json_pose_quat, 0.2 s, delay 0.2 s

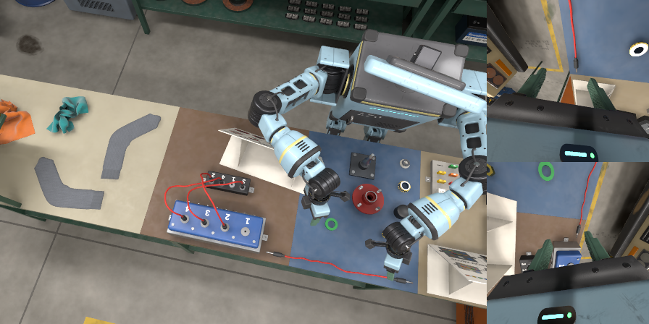R 554 -224 261, 23 2 -97, 89 40 22, 62. L 654 107 167, 30 32 -90, -92 33 -19, 80. Base. Camera 843 -390 1410, -35 -8 -93, -22 98 -1
{"right": {"position": [0.554, -0.224, 0.261], "rotation": [0.094, 0.543, 0.831, 0.072], "gripper": 0.062}, "left": {"position": [0.654, 0.107, 0.167], "rotation": [0.224, -0.578, 0.784, 0.042], "gripper": 0.080}, "base": [0.000, 0.000, 0.000]}

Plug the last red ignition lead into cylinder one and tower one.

{"right": {"position": [0.607, -0.219, 0.193], "rotation": [0.152, 0.454, 0.878, -0.016]}, "left": {"position": [0.666, 0.159, 0.123], "rotation": [0.299, -0.493, 0.808, 0.119]}}
